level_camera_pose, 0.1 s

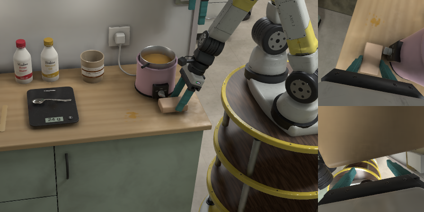R 204 891 1791, 0 100 0, -24 0 97, 110. L 148 1145 1572, -38 92 -10, -25 0 97, 59. Camera 1173, 4 60 80, 100 -7 0
R551723698500600500476500597110 L537786643462592490475500597059

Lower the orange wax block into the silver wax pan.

L538780641463592490475500597049
